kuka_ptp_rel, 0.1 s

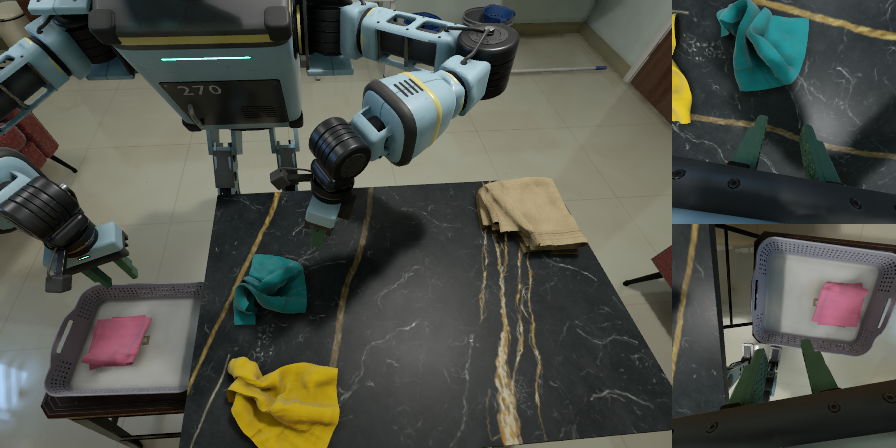R joints 105 41 -78 103 -99 91 42, 511 -183 859, 1 6 -100, 32 -95 -5, 38. L joints 131 52 -102 115 -81 76 -47, 469 206 914, 1 -16 -99, -95 31 -6, 37. Torso joints 377. Base. Camera 849 206 1471, -58 5 -81, 7 100 1

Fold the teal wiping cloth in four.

R: PTP_REL {A1 0.24, A2 -0.99, A3 0.27, A4 0.44, A5 0.63, A6 0.13, A7 -2.00}
L: PTP_REL {A1 -0.83, A2 -0.85, A3 0.39, A4 -1.96, A5 0.94, A6 0.43, A7 -4.69}
